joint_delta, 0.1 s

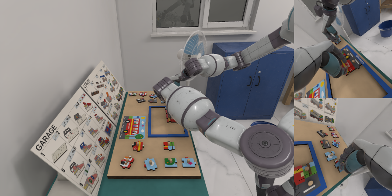R joints 38 45 -39 112 11 -96 82, 643 -318 872, 2 -3 -100, 72 -69 4, 1, tips 21 47 153, 34 68 154, 9 67 154. L joints 66 23 -65 85 83 -64 -45, 658 -92 873, -1 -5 -100, 4 100 -5, 19, tips 22 -38 153, 34 -77 155, 9 -78 154. Torso joints 538. Base. Camera 648 749 1451, 14 -86 -50, -99 -15 -3

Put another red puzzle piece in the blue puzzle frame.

R512524486522522566429499t500504499i499498499m500498499 L493544512544436539636499t500500500i500501500m500500500 B500500500
